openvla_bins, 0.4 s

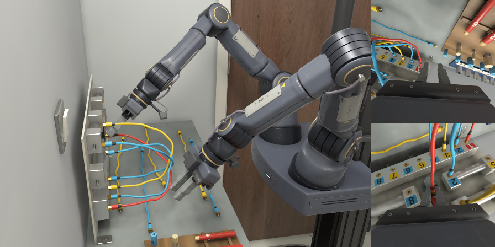R -227 27 1171, -65 76 -5, 17 8 -98, 11. L -22 178 1005, -65 71 28, 31 58 -75, 23. Base. Camera 727, 0 -91 -42

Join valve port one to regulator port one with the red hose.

127 128 128 129 129 128 0 128 128 128 128 128 128 54 128 128 128
